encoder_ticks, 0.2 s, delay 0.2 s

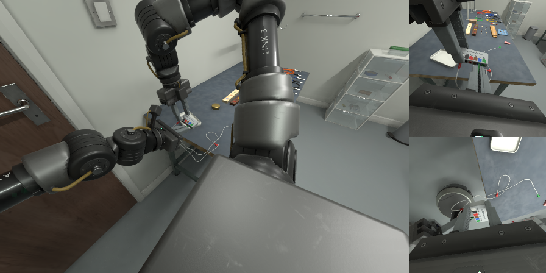R joints -22 139 23 120 -68 40 155, 379 -419 192, -18 -6 -98, -18 -98 9, 34. L joints 95 -18 -97 90 -15 -9 -90, 344 -372 169, -9 -92 -38, -98 16 -15, 3. Torso joints 559. Camera 90 -72 499, 35 -63 -69, -87 -48 0
1798,3633,2314,3418,1274,2508,3813,34,3131,1847,946,3073,1872,1944,1025,3,559

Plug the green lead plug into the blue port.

1798,3632,2315,3418,1275,2510,3815,0,3125,1827,947,3054,1877,1930,1025,0,559
